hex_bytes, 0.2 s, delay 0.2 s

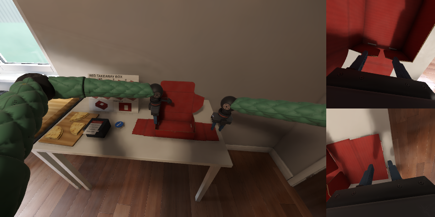R 354 606 548, -8 100 1, 99 8 -10, 40. L -45 553 598, 0 100 2, -11 2 -99, 71. Base. Head 5 38. Camera 644, 0 62 78, 100 0 0

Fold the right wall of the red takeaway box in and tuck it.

8007D8860800800800A2280080080080080080058B800800800800800
